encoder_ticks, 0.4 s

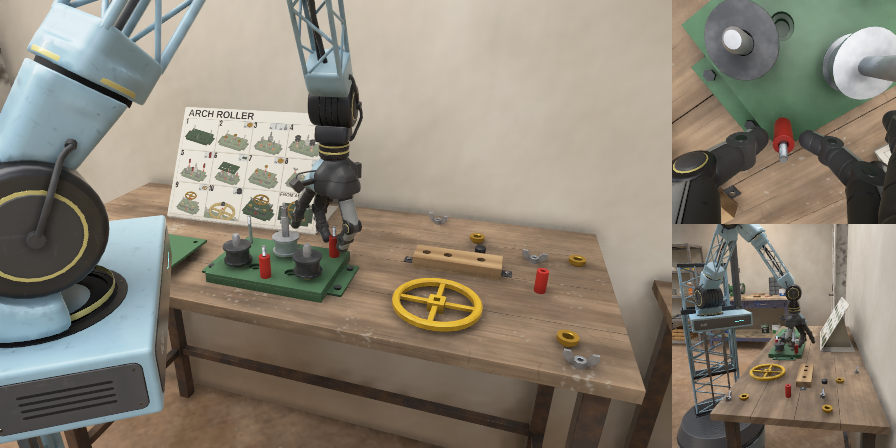R joints -21 33 23 119 -22 31 -50, 489 369 67, 0 3 -100, -34 94 3, 32, tips 0 -29 176, 30 107 170, 0 27 178, -30 106 171. Torso joints 496. Base. Camera 244 -537 510, 24 88 -40, 96 -27 -1
1809,2425,2311,3403,1799,2398,1475,32,0,-29,176,30,107,170,0,27,178,-30,106,171,496,0,0,2048

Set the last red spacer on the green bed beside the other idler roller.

1813,2419,2315,3403,1802,2405,1472,34,0,-30,176,30,124,158,0,28,178,-30,124,157,497,0,0,2048
